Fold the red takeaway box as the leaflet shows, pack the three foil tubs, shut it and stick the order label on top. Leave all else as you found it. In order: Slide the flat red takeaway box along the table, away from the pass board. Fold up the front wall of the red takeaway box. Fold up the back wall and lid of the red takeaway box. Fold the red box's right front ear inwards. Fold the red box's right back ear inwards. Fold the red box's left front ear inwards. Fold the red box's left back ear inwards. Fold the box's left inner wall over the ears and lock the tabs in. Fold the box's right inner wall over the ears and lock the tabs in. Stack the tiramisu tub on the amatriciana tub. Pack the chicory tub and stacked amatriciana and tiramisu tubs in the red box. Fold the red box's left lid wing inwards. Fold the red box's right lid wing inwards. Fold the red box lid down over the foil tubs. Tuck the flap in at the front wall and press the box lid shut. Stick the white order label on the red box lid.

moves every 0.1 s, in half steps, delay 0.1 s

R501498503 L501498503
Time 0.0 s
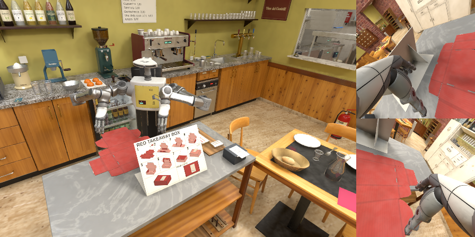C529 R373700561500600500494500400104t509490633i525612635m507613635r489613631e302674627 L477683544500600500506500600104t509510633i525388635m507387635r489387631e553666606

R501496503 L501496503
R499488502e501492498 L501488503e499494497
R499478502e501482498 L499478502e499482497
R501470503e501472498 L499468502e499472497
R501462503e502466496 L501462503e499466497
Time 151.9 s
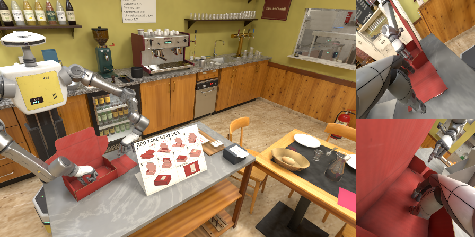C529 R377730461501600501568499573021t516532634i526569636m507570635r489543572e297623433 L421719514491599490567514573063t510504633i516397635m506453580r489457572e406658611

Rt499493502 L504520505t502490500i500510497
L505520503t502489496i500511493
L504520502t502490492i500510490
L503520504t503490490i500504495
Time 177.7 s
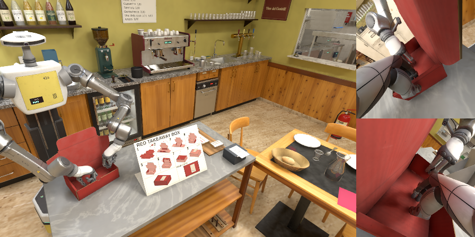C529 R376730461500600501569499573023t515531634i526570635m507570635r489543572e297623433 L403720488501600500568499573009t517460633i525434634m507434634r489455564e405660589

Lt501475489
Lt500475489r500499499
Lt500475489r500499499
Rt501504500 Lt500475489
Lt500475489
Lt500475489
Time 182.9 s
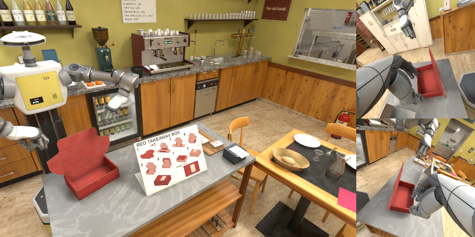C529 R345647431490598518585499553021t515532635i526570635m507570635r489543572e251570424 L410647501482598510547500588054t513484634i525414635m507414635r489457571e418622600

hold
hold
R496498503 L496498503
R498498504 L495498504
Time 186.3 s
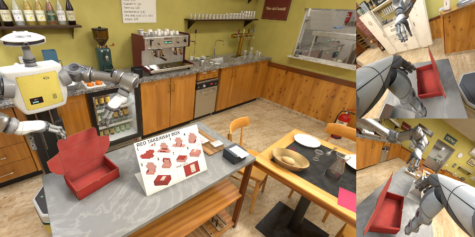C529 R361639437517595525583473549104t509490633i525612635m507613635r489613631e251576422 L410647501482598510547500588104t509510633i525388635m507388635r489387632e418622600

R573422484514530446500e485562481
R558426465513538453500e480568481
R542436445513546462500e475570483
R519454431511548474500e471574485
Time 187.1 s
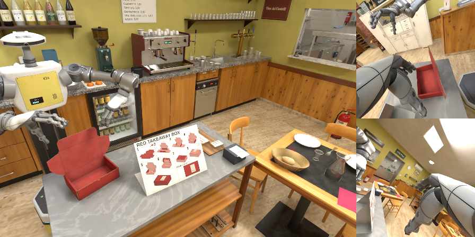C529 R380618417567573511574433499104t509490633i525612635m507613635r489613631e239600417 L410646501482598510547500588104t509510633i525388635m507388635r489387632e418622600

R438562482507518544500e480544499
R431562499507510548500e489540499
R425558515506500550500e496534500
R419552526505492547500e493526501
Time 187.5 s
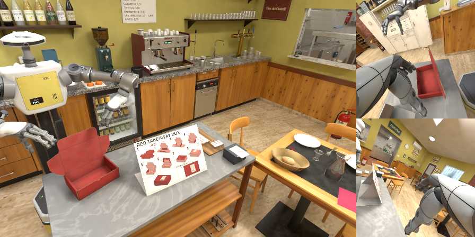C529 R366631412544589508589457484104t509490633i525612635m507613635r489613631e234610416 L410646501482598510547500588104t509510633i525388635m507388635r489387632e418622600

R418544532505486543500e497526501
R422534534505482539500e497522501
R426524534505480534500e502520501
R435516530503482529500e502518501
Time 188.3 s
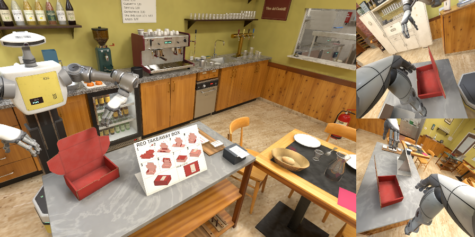C529 R337644424497598517600503502104t509490633i525612635m507613635r489613631e228618417 L410646501482598510547500588104t509510633i525388635m507388635r489387632e418622600

R496498503
hold
hold
hold
B501503500
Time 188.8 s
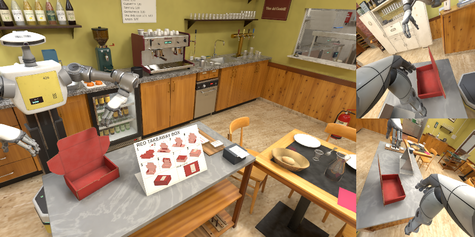C529 R335644424494598517600505504104t509490633i525612635m507613635r489613631e229618417 L410646501482598510547500588104t509510633i525388635m507388635r489387632e418622600

B502509500
B503515499
B504521499
B506528500
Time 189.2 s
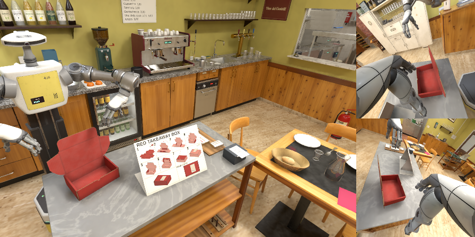C529 R337644426494598518600505504104t509490633i525612635m507613635r489613631e231618419 L412646503482598510547499588104t509510633i525388635m507388635r489387632e421622602

B507534500
B508539499
B509544499
B510549499
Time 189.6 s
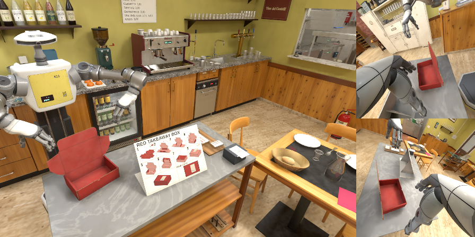C529 R349644434494598517600505504104t509490633i525612635m507613635r489613631e243618428 L424646511482598510547500588104t509510633i525388635m507388635r489387632e433622610

B511554499
B512559499
B513562499
B514565499
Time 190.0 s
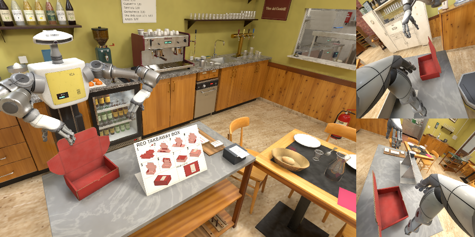C529 R367644447494598518600505503104t509490633i525612635m507613635r489613631e261618441 L442646524482598510547500588104t509510633i525388635m507388635r489387632e452622623

B514567499
B515570499
B515571499
B515572499
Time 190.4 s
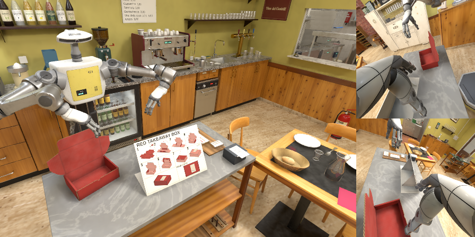C529 R391644464494598518600505503104t509490633i525612635m507613635r489613631e285618458 L466646540482598510548500588104t509510633i525388635m507388635r489387632e476622639

B515573499
B515573499
B515572499
B515571499
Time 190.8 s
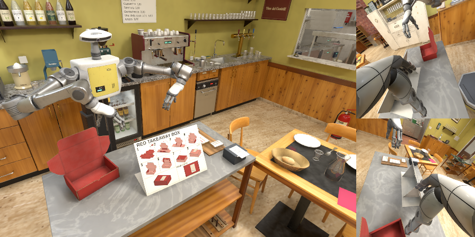C529 R417644482494598517600505503104t509490633i525612635m507613635r489613631e310618476 L492646558482598510548500588104t509510633i525388635m507388635r489387632e502622657

B515569498
B514567499
B513564499
B512560499
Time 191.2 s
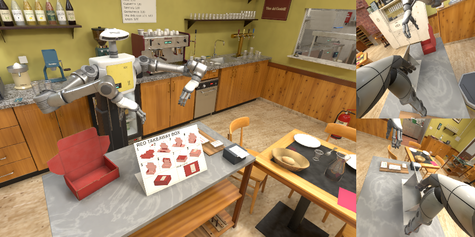C529 R442644499494598517600505502104t509490633i525612635m507613635r489613631e335618494 L517647575482598510548500588104t509510633i525388635m507388635r489387632e527622673

B512556499
B511552499
B510548499
B509543499
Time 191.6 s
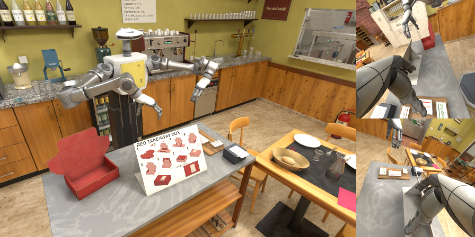C529 R462644513494598517600505502104t509490633i525612635m507613635r489613631e355618508 L538646589482598510548500588104t509510633i525388635m507388635r489387632e548622687

B508537500
B506531500
B505525499
B504519499
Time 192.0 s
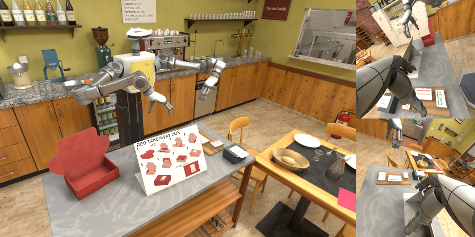C529 R476644523494598517600506502104t509490633i525612635m507613635r489613631e369618518 L552647598482598510549500587104t509510633i525388635m507388635r489387632e562622696

B503513500
B501507500
hold
hold
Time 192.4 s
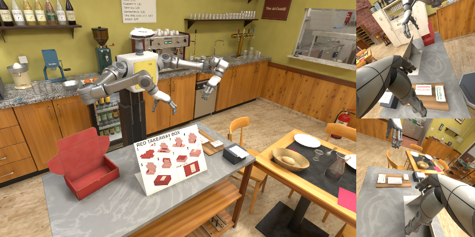C529 R481644526494598517600506502104t509490633i525612635m507613635r489613631e374618521 L557647602482598510549500587104t509510633i525388635m507388635r489387632e567622700

hold
hold
hold
hold
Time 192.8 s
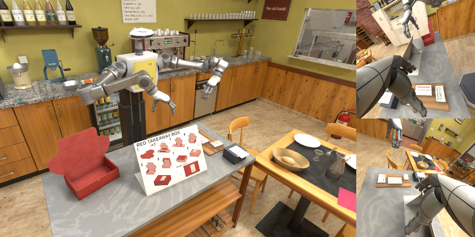C529 R480644526495598518600505502104t509490633i525612635m507613635r489613631e374618521 L556646601482598510549500587104t509510633i525388635m507388635r489387632e567622700

hold
hold
L499502497500498500500t500497501i500501500m499501500
L510524480500484500500t501494501i500504501m499504500r500504500
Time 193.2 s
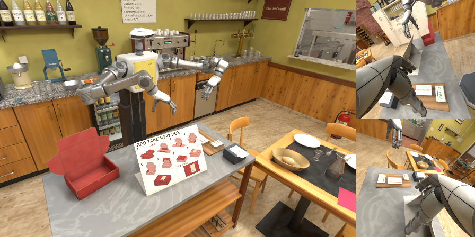C529 R480644526494598518600505502104t509490633i525612635m507613635r489613631e374618521 L556646601482598510549500587104t509510633i525388635m507388635r489387632e567622700

L519546463500470500500t501491500i500508500m500508500r500507500
L524558454500464500500t502490500i500510500m500510500r500510500
L524560449498464499500t501492500i500510500m500510500r500510500
L524560449498462499500t500492501i500504501m500504500
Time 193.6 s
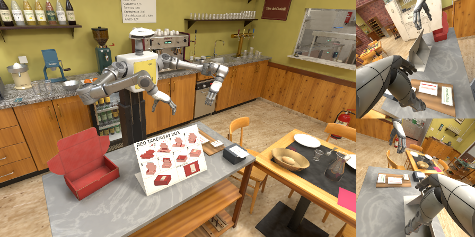C529 R481644526494598517600505502104t509490633i525612635m507613635r489613631e374618521 L561656593480598507529499596086t510499634i525398635m506397635r489396632e566626697

L523558451498462499500t500499500i500501500r500500499
L523558451499462497500i500499500m500501500r500501500
L523560451499462497500t500490500i500506500m500504500r500502500
L522560448498462499500t500500499i500500499m500502500r500502500
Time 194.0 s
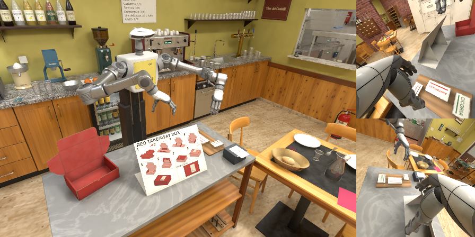C529 R480644526494598517600505502104t509490633i525612635m507613635r489613631e374618521 L566669581479598501502499600080t511496634i525401636m506401635r489400631e565633693

L522560448498462499500t500498500i500500499m500501500r500501500
L524558449497462496500t499505500i500498500
L523558451497462496500
L523560451498462499500
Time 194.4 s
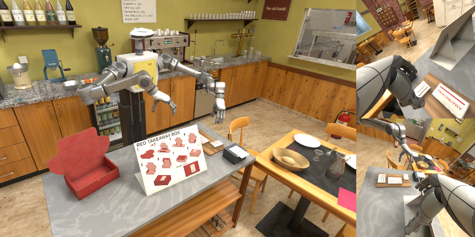C529 R480644526494598517600505502104t509490633i525612635m507613635r489613631e374618521 L571682570480598495475499597077t511495634i525402635m506402635r489401631e562641685

L523566451498464499500
L520578456499468497500
L515590465499472497500
L508600479499482497500e466546465
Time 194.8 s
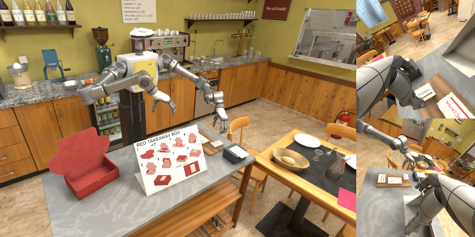C529 R480644526494598517600505502104t509490633i525612635m507613635r489613631e374618521 L576697559481598491452499588078t511496634i525402636m506402635r489401631e556650675

L503598495
L501560503
L498522504
hold
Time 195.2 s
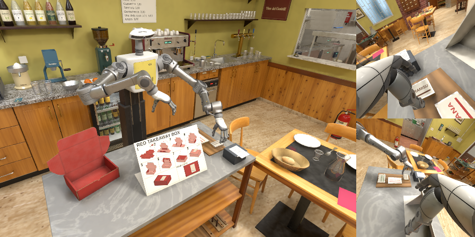C529 R480644526494598518600505502104t509490633i525612635m507613635r489613631e374618521 L577714557482598489448500585078t511496634i525402636m506403635r489401631e550658671

hold
hold
hold
L501496503
L501496503
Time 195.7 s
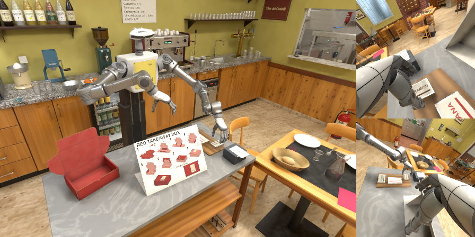C529 R480644526494598518600505502104t509490633i525612635m507613635r489613631e374618521 L576714557483598489447500585078t511496634i525402636m506403635r489401631e550659671

hold
L501498503
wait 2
L501528503500498500500
L501556503
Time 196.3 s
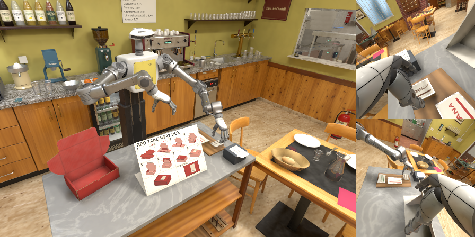C529 R480644526494598518600505502104t509490633i525612635m507613635r489613631e374618521 L577714557483598489447500585078t511496634i525402636m506402635r489401631e550658671

L501560503
L499546502
L498526504
hold
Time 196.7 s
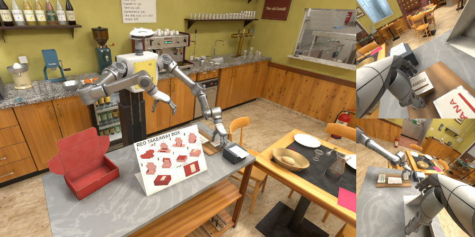C529 R480644526494598518600505502104t509490633i525612635m507613635r489613631e374618521 L577726557482598489447500585078t511496634i525402636m506403635r489401631e546663668

hold
hold
Lm500502501r500502500
Lt501497500i500503500m500505501r500505500
Lm500505500r500505500
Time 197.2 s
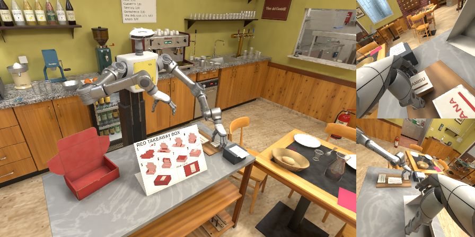C529 R480644526494598518600505502104t509490633i525612635m507613635r489613631e374618521 L577726557483598489447500585077t511496634i525402636m506403636r489402631e546663668

Li500503500m500505500r500505500
Lt501497500i500503500m500505500r500505500
Lt501496500i500504500m500505500r500505500
Lm500505500r500505500
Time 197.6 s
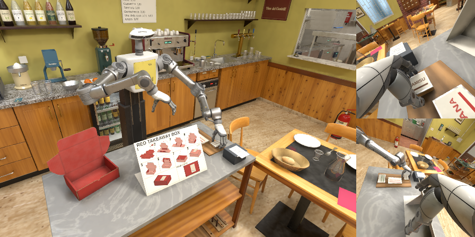C529 R480644526494598518600505502104t509490633i525612635m507613635r489613631e374618521 L577726557483598489447500585068t512492634i525406636m506410636r489409631e546663668

Lt501496500i500504500m500506500r500505500
Lt501496500i500504500m500506500r500505500
Lt501496500i500504500m500506500r500505500
Lt500501500i500505500m500501500r500505500
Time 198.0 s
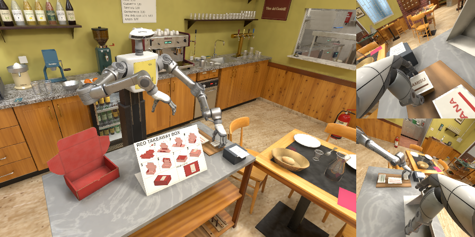C529 R480644526494598518600505502104t509490633i525612635m507613635r489613631e374618521 L577726557483598489447500585058t512488634i525411636m506416636r489416631e546663668

Li500505500m500500499r500505500
Li500505500r499500500
Lt500499500i500506500r500499500
Li500506500
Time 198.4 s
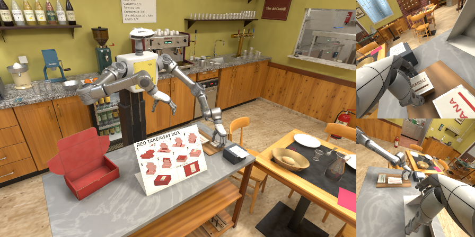C529 R480644526494598518600505502104t509490633i525612635m507613635r489613631e374618521 L577726557483598489447500585057t512490634i525417636m506417635r488418631e546663668

Lt500498500i500501500
Lt501492500i500503499m500502500r500501500
Lt501487499i500505498m500503499r500502500
Lt501485499i499508499
Lt501487499i499508499m500503500
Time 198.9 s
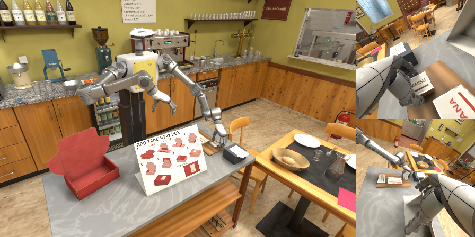C529 R480644526494598518600505502104t509490633i525612635m507613635r489613631e374618521 L577726557483598489447500585053t512488634i525419635m506418635r489418631e546663668

Lt501486499i499510499m500505500r500502499
Lt500487499r500503499
Lt500486498
L499494502t500486498m500503499r500501500
L499470502t500486498
L498446504t500486499
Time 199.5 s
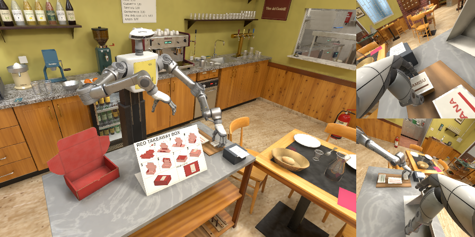C529 R480644526494598518600505502104t509490633i525612635m507613635r489613631e374618521 L577726557483598489447500585052t512487634i525420636m506419635r489419631e546663668

L500434504t500486499r500502500
L498436504t500486499
L499458502t500486499
L499484502t500486499
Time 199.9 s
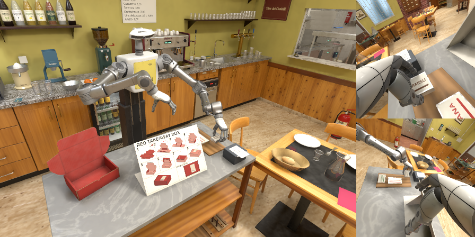C529 R480644526494598518600505502104t509490633i525612635m507613635r489613631e374618521 L577713557483598489447500585052t512487634i525420636m506419635r489419631e549659671

Lt500486499
Lt500486499
L498498504499502502500t500486498
L489498508499514502500t500486498
